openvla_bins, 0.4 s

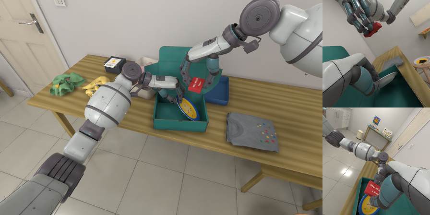R 128 -92 559, 1 69 72, -92 -29 28, 40, tips 21 26 153, 30 86 154, 6 86 154. L 81 -38 750, 50 60 63, -86 36 36, 0, tips 22 -46 152, 30 -64 154, 6 -64 154. Base. Head -5 46. Camera 1436, 0 -70 -72

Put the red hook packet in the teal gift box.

128 128 128 128 128 128 55 128 128 128 128 128 128 128 128 128 119 148 149 128 123 132 0 128 128 128 128 128 128 128 128 128 128 128 128 128 128
